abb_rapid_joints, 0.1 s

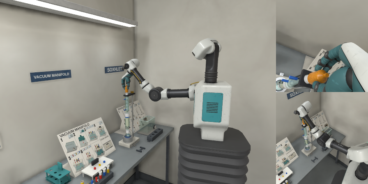R joints 76 11 62 -9 -108 14, 620 -376 513, -7 2 -100, 87 -49 -7, 18, tips 15 28 124, 24 61 125, 6 62 125, -10 42 56, -22 42 51. Torso joints 455. Base. Camera 90 1046 766, 28 -94 -19, -96 -29 -1
MoveAbsJ [76.3,11.2,62.4,-9.4,-107.6,13.7], vmax, fine, tool0;
g_MoveTo 18.3;
Set_thumb [15.3,28.4,123.9];
Set_index [24.3,60.9,125.3];
Set_middle [6.4,62.4,125.1];
Set_ring [-10.4,42.4,56.1];
Set_little [-22.1,42.1,50.6];
Set_torso [454.8];
Set_base [0.0,0.0,0.0];

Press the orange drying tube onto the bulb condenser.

MoveAbsJ [75.3,11.2,63.1,-9.3,-107.3,13.9], vmax, fine, tool0;
g_MoveTo 3.4;
Set_thumb [18.0,52.1,115.8];
Set_index [21.6,48.1,120.4];
Set_middle [5.8,50.4,119.9];
Set_ring [-10.6,42.1,56.3];
Set_little [-21.7,42.1,50.5];
